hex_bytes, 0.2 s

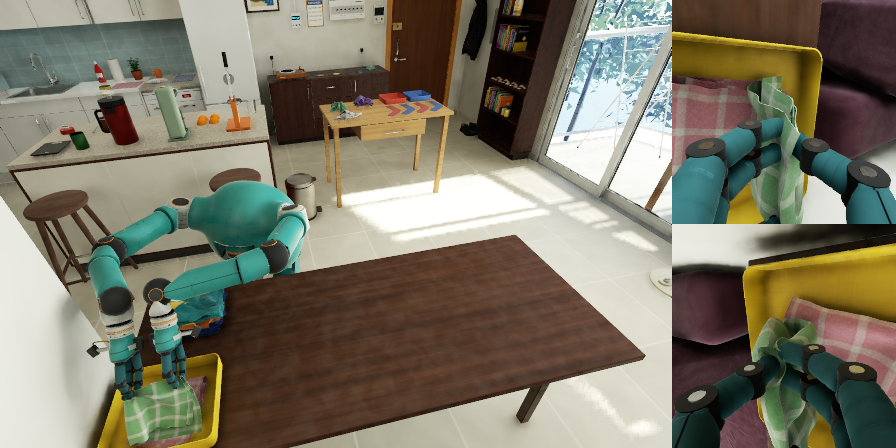R -559 824 468, 9 85 -52, -18 52 83, 0, tips 0 -12 145, 12 4 146, -12 3 147. L -451 821 490, 12 85 -52, 17 -53 -83, 0, tips 0 9 145, 12 -7 146, -12 -7 146. Base. Camera 959, -3 58 82, 100 5 0

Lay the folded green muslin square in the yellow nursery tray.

7FD8A881B7A37F87F7FEE8008008008008008008008008007FF75B81B87C7F57FBFFF800800800800800800800800800800800800
